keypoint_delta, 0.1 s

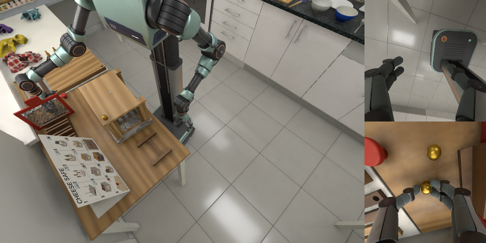R -839 916 653, 0 100 0, 39 0 -92, 19, tips 0 -18 144, 12 17 146, -12 18 145. L -18 1003 571, 0 100 0, -81 0 58, 90, tips 0 54 145, 12 -53 147, -12 -53 147. Base. Camera 1734, -2 86 51, 100 2 0

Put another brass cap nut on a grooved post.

R500500500497500507502500494t500496502i500504501m500502501 L500500500496500503504500497t500500501i500500500m500500500 B500500500
